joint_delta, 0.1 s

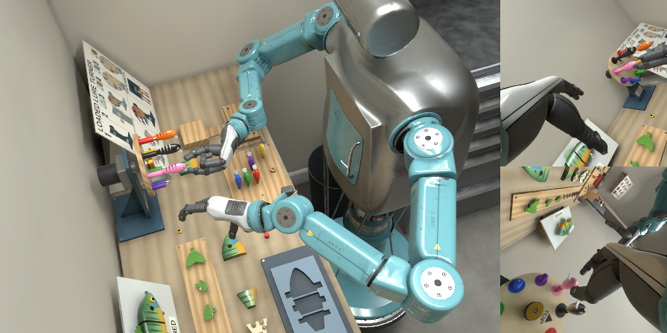R joints 52 36 -69 122 -26 -41 -10, 535 -29 226, 100 -2 0, 2 100 8, 18, tips 16 23 124, 15 69 125, 7 44 66. L joints 83 67 -73 124 47 -39 44, 535 186 264, 45 -25 -86, -74 43 -51, 96, tips 15 12 123, 21 -106 124, 4 -106 125. Torso joints 332. Base. Camera 550 783 1182, -13 -61 -78, -95 29 -8

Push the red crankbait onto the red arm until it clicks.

R577534442558615448448501t500500500i500501500m499500505 L501500500500502499499500 T499
